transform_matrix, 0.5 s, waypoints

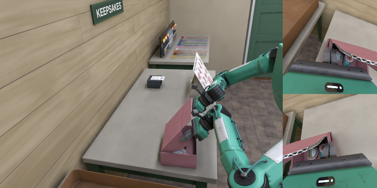R 568 -115 173, 74 -4 -67, -10 -99 -5, 2. L 572 101 175, 75 1 -66, 6 -100 5, 2. Base. Camera 561 943 861, 20 -86 -46, -98 -18 -8
right matrix: 0.664 -0.100 0.741 0.568 -0.106 -0.994 -0.040 -0.115 0.740 -0.052 -0.670 0.173; gripper: 0.002
left matrix: 0.662 0.060 0.747 0.572 0.077 -0.997 0.012 0.101 0.746 0.050 -0.664 0.175; gripper: 0.002
base: 0.000 0.000 0.000

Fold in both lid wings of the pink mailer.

right matrix: 0.661 -0.089 0.745 0.567 -0.097 -0.995 -0.034 -0.112 0.744 -0.050 -0.666 0.176; gripper: 0.020
left matrix: 0.665 0.042 0.745 0.572 0.064 -0.998 -0.001 0.098 0.744 0.048 -0.667 0.177; gripper: 0.020
